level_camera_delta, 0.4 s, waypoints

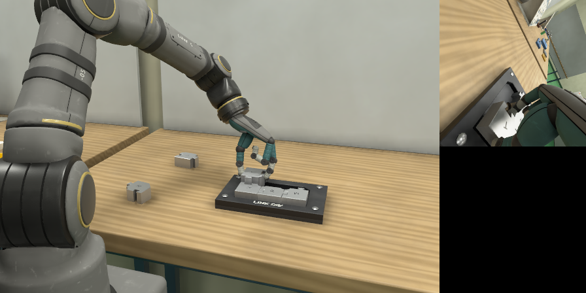R 70 292 727, -10 96 -24, 94 0 -35, 26, tips 13 12 105, 13 63 106, 5 38 52. Base. Camera 341, 0 31 95, 100 0 0

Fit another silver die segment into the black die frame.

R500511501500500500485t501515498i501485497m500500501 B500500500
